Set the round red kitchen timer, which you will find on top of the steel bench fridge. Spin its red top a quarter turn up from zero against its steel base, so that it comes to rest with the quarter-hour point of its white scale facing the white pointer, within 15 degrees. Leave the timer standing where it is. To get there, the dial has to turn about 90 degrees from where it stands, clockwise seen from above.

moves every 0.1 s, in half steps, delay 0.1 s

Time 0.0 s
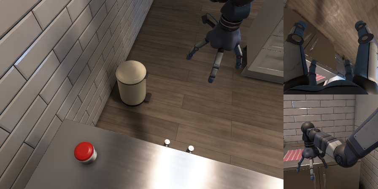C556 R560624367500600500596500473150t500414647i586500647m500586647r414500647e540580428

hold
R494498490499510498500t500504500i496500500m500496500r504500500
R481496474496524498500t500507500i493500500m500493500r507500500
R465492456493542497500t500510500i490500500m500490500r510500500
R454490444492556495500t500510500i490500500m500490500r510500500
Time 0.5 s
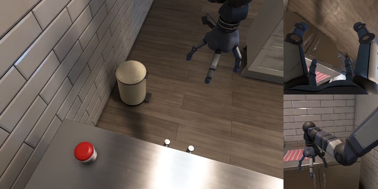C556 R557623363501600498592498461145t500419647i580500647m500580647r420500647e539579427

R443488439491564494500t500509500i489500500m500489500r511500500
R436486438490568492500t500507500i489500500m500489500r511500500
R433486441490568492500t500505500i489500500m500489500r511500500
R430486444490566492500t500505500i489500500m500489500r511500500
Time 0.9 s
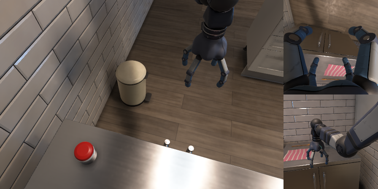C556 R545621350504599491562490422121t500430647i567500647m500567647r433500647e534575421

R427484446491566494500t500506500i489500500m500489500r511500500
R422482450491566494500t500507500i489500500m500489500r511500500
R421482452489566493500t500508500i489500500m500489500r511500500
R419482456489566493500t500509500i489500500m500489500r511500500
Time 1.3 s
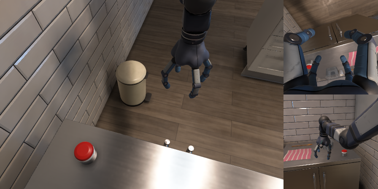C556 R530618339503599484523483404104t500436647i556500647m500556647r444500647e527570415

R418482459490566492500t500509500i488500500m500488500r512500500
R416480460489566490500t500509500i488500500m500488500r512500500
R417480464488566488500t500509500i488500500m500488500r512500500
R417478469488566488500t500509500i488500500m500488500r512500500
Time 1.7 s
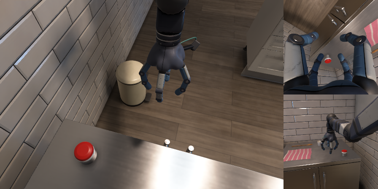C556 R512614330499597476473476407081t500447647i544500647m500544647r456500647e519564411

R418476471487564487500t500510500i488500500m500488500r512500500e461476491
R419478472485564488500t500511499i494500499m500494499r506500499e454478493
R421478476485564483500t500512499i494500499m500494499r505500499e445476494
R428476479486564481500t500512500
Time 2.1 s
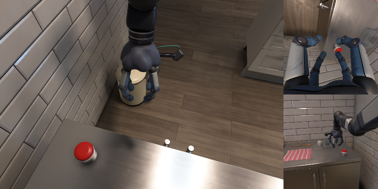C556 R494609323494595468430473434056t500459647i531500647m500531647r469500647e510559408

R433476483485564476500t500502500i495500499m500495499r505500499
R440476483484562474500t500510496i482500493m500482493r519500493
R442476489486560473500t500501500i500500501m500500501r501500500
R448478492487560471500t500501500i501500500m500501500r499500500
